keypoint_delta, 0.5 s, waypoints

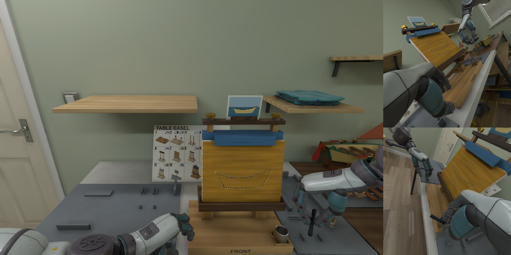R 335 404 373, -1 100 -3, -77 1 64, 4, tips 20 45 152, 32 69 154, 8 70 154. L -34 499 371, 37 85 38, -60 53 -60, 38, tips 22 -29 154, 34 -87 155, 9 -87 155. Base. Head 0 20. Camera 1390, 0 34 94, 100 0 0

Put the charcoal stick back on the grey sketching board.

R558573544487500502513500508t503530487i497481492m499484491 L500500500497502497502498503t500500500i500501500m500500500 B500500500 E499500
